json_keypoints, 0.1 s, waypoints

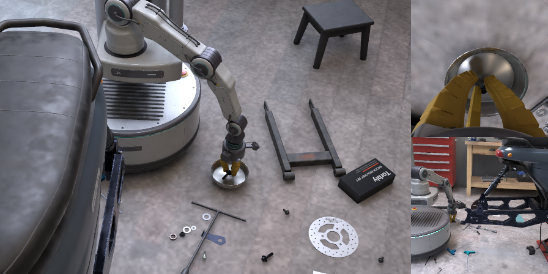R 237 414 29, 1 0 -100, 90 43 1, 13. Camera 1754 232 1654, -72 3 -69, 0 100 5
{"arm": {"points": [236.5, 414.6, 149.2, 222.4, 406.8, 29.2, 252.5, 421.3, 29.3]}}

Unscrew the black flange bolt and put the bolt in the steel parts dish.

{"arm": {"points": [236.1, 413.2, 147.2, 226.5, 407.8, 27.1, 248.0, 418.1, 27.3]}}
